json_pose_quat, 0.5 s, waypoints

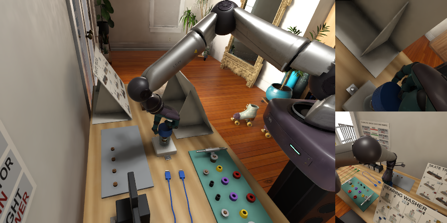R 449 -176 102, 0 0 -100, -88 -48 0, 44, tips 16 6 121, 15 87 122, 7 43 74, -10 40 65, -22 39 59. Base. Camera 497 379 562, -7 -83 -56, -100 3 8
{"arm": {"position": [0.449, -0.176, 0.102], "rotation": [0.001, 0.860, -0.511, -0.002], "gripper": 0.044, "thumb": [0.016, 0.006, 0.121], "index": [0.015, 0.087, 0.122], "middle": [0.007, 0.043, 0.074], "ring": [-0.010, 0.040, 0.065], "little": [-0.022, 0.039, 0.059]}, "base": [0.000, 0.000, 0.000]}

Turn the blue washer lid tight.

{"arm": {"position": [0.450, -0.176, 0.103], "rotation": [0.000, 1.000, 0.028, -0.004], "little": [-0.021, 0.039, 0.059]}}
